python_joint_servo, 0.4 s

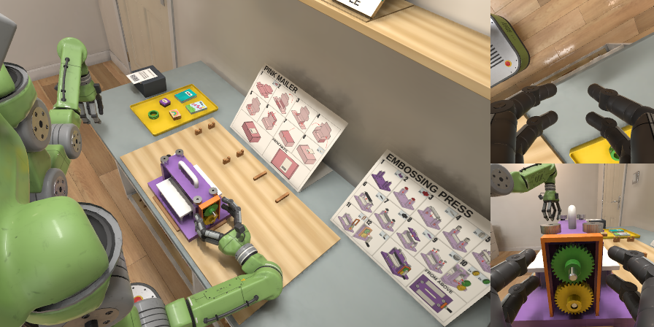R joints 14 -21 44 65 137 -130 46, 417 -27 104, 0 100 1, 100 0 -1, 80, tips 18 -48 146, 18 48 147, -18 48 147, -18 -48 147. L joints 58 -15 89 41 67 -156 -111, 301 554 114, 0 -1 -100, 50 87 -1, 34, tips 19 25 147, 18 -25 147, -18 -25 147, -18 25 146. Torso joints 656. Base. Camera 120 -441 895, 47 48 -74, 78 -62 9
right.servo_j([0.237, -0.361, 0.770, 1.143, 2.394, -2.270, 0.808])
right.gripper.move(0.080)
right.move_thumb(0.018, -0.048, 0.146)
right.move_index(0.018, 0.048, 0.147)
right.move_middle(-0.018, 0.048, 0.147)
right.move_ring(-0.018, -0.048, 0.147)
left.servo_j([1.019, -0.258, 1.550, 0.723, 1.170, -2.722, -1.945])
left.gripper.move(0.034)
left.move_thumb(0.019, 0.025, 0.147)
left.move_index(0.018, -0.025, 0.147)
left.move_middle(-0.018, -0.025, 0.147)
left.move_ring(-0.018, 0.025, 0.146)
torso.move(0.656)
base.move(0.000, 0.000, 0.000)

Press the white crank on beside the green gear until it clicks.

right.servo_j([0.317, -0.304, 0.815, 1.103, 2.504, -2.409, 0.970])
right.move_index(0.018, 0.049, 0.147)
right.move_middle(-0.018, 0.049, 0.147)
left.servo_j([1.019, -0.257, 1.549, 0.723, 1.169, -2.721, -1.945])
